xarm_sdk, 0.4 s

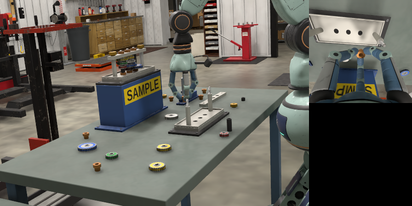R 390 72 108, 1 0 -100, 75 66 1, 16, tips 0 -15 146, 15 8 146, -14 8 146. Base. Camera 314 1521 438, 12 -96 -23, -99 -11 -8
arm.set_servo_cartesian([390.4, 72.4, 107.7, 179.6, 0.0, 131.0])
arm.set_gripper_position(94)
arm.move_thumb(0.0, -14.8, 146.0)
arm.move_index(14.6, 8.0, 146.0)
arm.move_middle(-13.8, 8.0, 145.8)
base.move(0.0, 0.0, 0.0)

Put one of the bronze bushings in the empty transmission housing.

arm.set_servo_cartesian([361.3, 78.8, 70.3, 179.8, -0.4, 126.4])
arm.set_gripper_position(6)
arm.move_thumb(0.0, -2.4, 139.7)
arm.move_index(-0.1, -0.4, 137.6)
arm.move_middle(0.4, -0.2, 137.6)
base.move(-0.3, -0.1, 0.0)
